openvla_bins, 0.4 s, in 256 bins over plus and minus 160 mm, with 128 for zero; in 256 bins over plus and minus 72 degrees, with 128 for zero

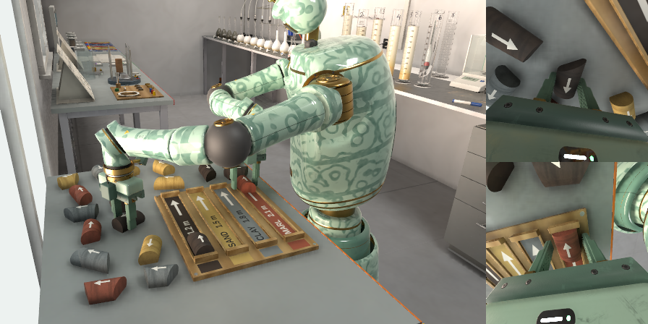R 4 62 1139, -3 92 38, 92 -13 38, 56. L -291 145 955, -2 93 37, 80 23 -55, 41. Base. Camera 526, 2 -92 -39

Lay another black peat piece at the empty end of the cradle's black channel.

129 108 121 128 128 128 130 129 108 120 128 129 128 76 128 128 128
